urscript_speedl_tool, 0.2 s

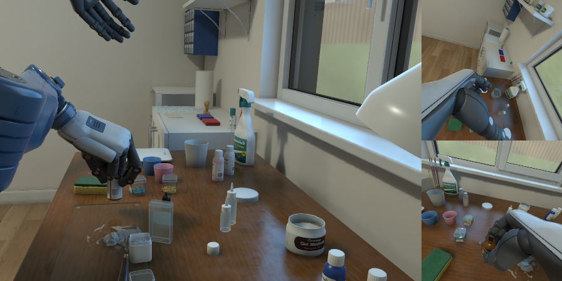R -224 303 882, 0 91 41, 100 -2 3, 25, tips 21 43 176, 34 91 178, 9 88 178, -14 61 79, -31 59 72. L -224 -88 1093, 81 58 -2, 27 -41 -87, 136, tips 21 15 175, 30 -148 177, 6 -149 178, -18 -150 173, -40 -147 146. Camera 397, 1 23 97, 100 -4 0

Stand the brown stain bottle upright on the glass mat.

speedl(in_tool([-0.031, -0.014, 0.081, 0.00, 0.00, 0.00]), a=5) # right
rq_move(234) # right
set_thumb([0.000, 0.000, 0.000]) # right
set_index([0.000, 0.000, 0.000]) # right
set_middle([0.000, 0.000, 0.000]) # right
set_ring([0.000, 0.000, 0.000]) # right
set_little([0.000, 0.000, 0.000]) # right
speedl(in_tool([0.000, 0.000, 0.000, 0.00, 0.00, 0.00]), a=5) # left
rq_move(0) # left
set_thumb([0.000, 0.000, 0.000]) # left
set_index([0.000, 0.000, 0.000]) # left
set_middle([0.000, 0.000, 0.000]) # left
set_ring([0.000, 0.000, 0.000]) # left
set_little([0.000, 0.000, 0.000]) # left
